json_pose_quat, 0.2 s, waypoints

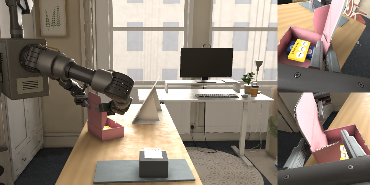R 445 -130 186, 6 96 -27, 100 -7 -4, 66. L 440 19 163, -7 -96 -26, -100 6 4, 6. Base. Camera -328 -1518 603, 58 79 -20, 80 -59 0
{"right": {"position": [0.445, -0.130, 0.186], "rotation": [0.425, -0.589, -0.534, -0.432], "gripper": 0.066}, "left": {"position": [0.440, 0.019, 0.163], "rotation": [0.453, 0.552, -0.571, 0.405], "gripper": 0.006}, "base": [0.000, 0.000, 0.000]}

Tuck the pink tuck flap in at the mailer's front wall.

{"right": {"position": [0.455, -0.114, 0.236], "rotation": [0.399, -0.612, -0.543, -0.415], "gripper": 0.061}, "left": {"position": [0.440, 0.019, 0.162], "rotation": [0.452, 0.552, -0.572, 0.405], "gripper": 0.000}, "base": [0.000, 0.000, 0.001]}
